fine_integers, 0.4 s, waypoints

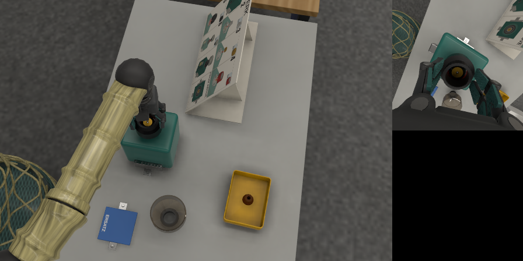R 749 94 223, 1 1 -100, 100 3 1, 68. Camera 868 -387 1275, 1 39 -92, 100 -3 0
74932,9395,22349,21833,22513,199,6812

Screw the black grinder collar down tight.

74966,9416,22294,10533,29555,335,6814
